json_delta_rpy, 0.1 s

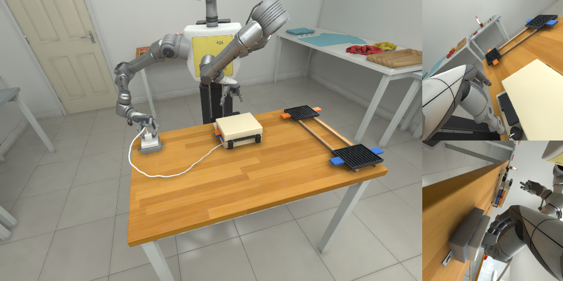R 456 -336 871, 89 30 -34, -31 95 4, 29, tips 15 27 134, 26 72 135, 8 73 135, -11 47 60. L 300 96 969, -1 2 -100, 35 -94 -2, 67, tips 9 6 134, 16 -107 136, 7 -47 80, -11 -43 71. Base. Camera 1296 59 1475, -79 -7 -61, -5 100 -6

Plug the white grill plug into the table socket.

{"right": {"position": {"x": -0.1, "y": 0.0, "z": 0.4}, "grip": 0.14, "thumb": {"thumb_x": -1.0, "thumb_y": -12.2, "thumb_z": 7.0}, "index": {"index_x": 1.2, "index_y": 5.9, "index_z": 2.6}, "middle": {"middle_x": 0.5, "middle_y": 5.9, "middle_z": 2.7}}}
